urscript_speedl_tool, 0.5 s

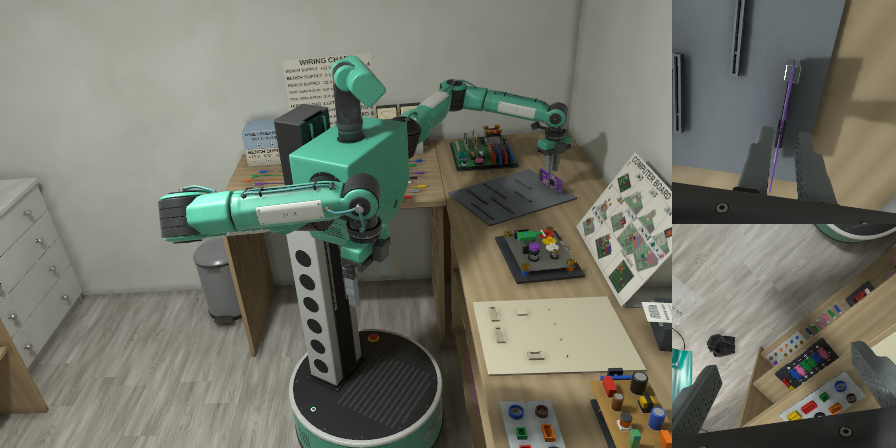R -9 726 962, 0 100 0, 56 0 83, 110. L 688 992 1916, -1 100 0, 94 0 35, 19. Base. Camera 1085, -6 51 86, 99 11 0

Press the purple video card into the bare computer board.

speedl(in_tool([0.000, 0.000, 0.000, 0.00, 0.00, 0.00]), a=5) # right
rq_move(0) # right
speedl(in_tool([-0.003, -0.001, 0.041, -0.01, 0.00, 0.00]), a=5) # left
rq_move(210) # left
set_base([0.000, 0.000, 0.000])
